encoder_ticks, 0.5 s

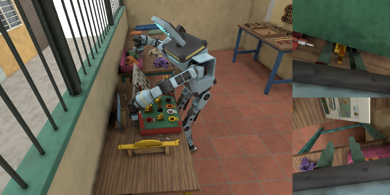R joints -12 79 57 124 -84 114 -43, 304 -481 298, -1 1 -100, 94 -33 -1, 34. L joints 109 13 -131 54 -65 55 19, 609 179 14, 0 0 -100, 26 96 0, 34. Torso joints 446. Base. Camera 846 1261 1065, -25 -77 -58, -93 37 -8
1915,2946,2692,3460,1087,3345,1556,34,3290,2194,554,2667,1312,2675,2267,34,446,0,0,2048

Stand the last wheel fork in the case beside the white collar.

1917,2946,2694,3460,1089,3346,1557,34,3295,2196,552,2674,1312,2674,2271,0,446,0,0,2048
